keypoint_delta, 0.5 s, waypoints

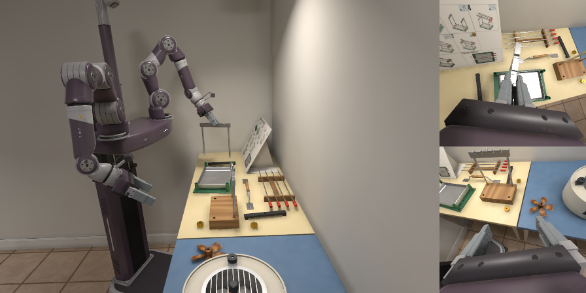R -271 420 823, 72 64 26, 34 1 -94, 94. L -40 318 1448, 57 79 -23, -35 -1 -94, 12. Base. Camera 631, -2 30 95, 100 5 0

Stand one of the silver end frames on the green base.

R500500501500500499500500499 L497539537516501548498500528 B500500500
